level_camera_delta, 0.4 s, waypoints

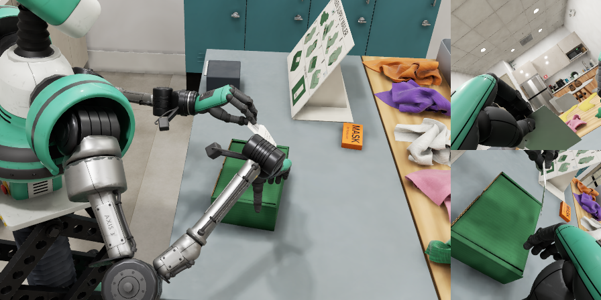R 98 780 893, 2 100 4, 25 -4 97, 78, tips 15 0 124, 21 93 126, 4 93 125, -12 93 122, -28 95 107. L 73 710 1069, 83 53 -17, -53 85 10, 0, tips 15 -45 123, 21 -54 125, 4 -53 125, -12 -46 119, -27 -51 109. Base. Camera 1719, 1 60 80, 100 -2 0

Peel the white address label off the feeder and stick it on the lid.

R497512490496499502499t500500500i500500499m500500500r500500500l500500500 L509514457500502500500t504465478i499526486m501515491l500500500 B500500500
